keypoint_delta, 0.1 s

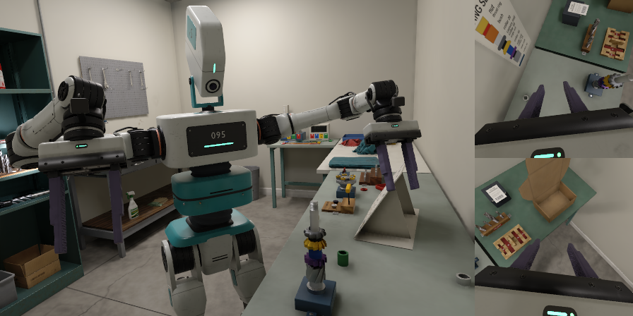R -247 203 458, 13 88 -45, -96 0 -27, 72. L 401 243 760, 1 90 -43, -100 0 -4, 50. Base. Camera 1325, -1 19 98, 100 7 0

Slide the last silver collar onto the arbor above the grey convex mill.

R500500500 L522518502530499487524498519 B500500500
